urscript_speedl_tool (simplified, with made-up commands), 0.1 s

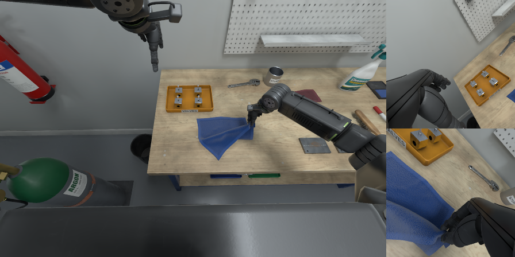R 266 582 384, 1 94 -35, -3 35 94, 1, tips 11 29 106, 21 41 105, 5 43 106, -8 36 47, -18 35 43. L -94 242 369, 0 100 0, 2 0 -100, 81, tips 13 10 103, 18 -89 104, 3 -90 105, -11 -90 102, -24 -88 86. Camera 674, 0 86 51, 100 0 0

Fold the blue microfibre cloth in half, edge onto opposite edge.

right: speedl(in_tool([-0.014, 0.148, 0.077, 0.31, 0.02, -0.03]), a=5)
right: rq_move(255)
right: set_thumb([0.000, 0.000, 0.000])
right: set_index([0.000, 0.000, 0.000])
right: set_middle([0.000, 0.000, 0.000])
right: set_ring([0.000, 0.000, 0.000])
right: set_little([0.000, 0.000, 0.000])
left: speedl(in_tool([0.000, 0.000, 0.000, 0.00, 0.00, 0.00]), a=5)
left: rq_move(0)
left: set_thumb([0.000, 0.000, 0.000])
left: set_index([0.000, 0.000, 0.000])
left: set_middle([0.000, 0.000, 0.000])
left: set_ring([0.000, 0.000, 0.000])
left: set_little([0.000, 0.000, 0.000])
